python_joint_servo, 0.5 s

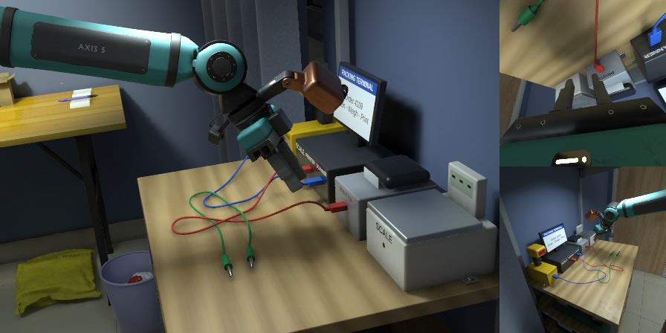R joints 8 5 100 -15 46 29, 795 -144 937, 45 -25 -86, 49 87 1, 34. Camera 500 -1044 1338, 22 90 -37, 96 -27 -9
arm.servo_j([0.138, 0.085, 1.746, -0.257, 0.810, 0.512])
arm.gripper.move(0.034)

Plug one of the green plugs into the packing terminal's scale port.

arm.servo_j([0.068, 0.102, 1.734, -0.561, 1.199, 1.470])
